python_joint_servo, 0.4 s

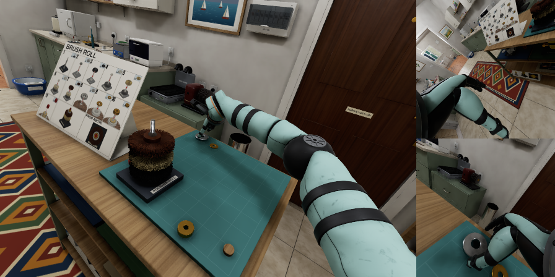R joints 104 63 -85 49 -128 69 -114, 780 -437 903, 32 19 -93, 50 -87 0, 43, tips 13 2 104, 13 78 105, 5 37 62. L joints 13 102 68 127 161 -135 102, 343 319 1100, 0 0 -100, -100 0 0, 81, tips 13 10 103, 18 -89 104, 3 -90 105. Torso joints 114. Base. Head -33 14. Camera 243 -51 1239, 70 -53 -48, -52 -84 17
right.servo_j([1.820, 1.104, -1.482, 0.856, -2.227, 1.203, -1.992])
right.gripper.move(0.043)
right.move_thumb(0.013, 0.002, 0.104)
right.move_index(0.013, 0.078, 0.105)
right.move_middle(0.005, 0.037, 0.062)
left.servo_j([0.235, 1.783, 1.184, 2.213, 2.805, -2.351, 1.781])
left.gripper.move(0.081)
left.move_thumb(0.013, 0.010, 0.103)
left.move_index(0.018, -0.089, 0.104)
left.move_middle(0.003, -0.090, 0.105)
torso.move(0.114)
base.move(0.000, 0.000, 0.000)
head.move(-0.579, 0.239)

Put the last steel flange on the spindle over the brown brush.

right.servo_j([1.791, 1.068, -1.479, 0.821, -2.228, 1.169, -1.970])
right.gripper.move(0.044)
right.move_thumb(0.013, 0.001, 0.104)
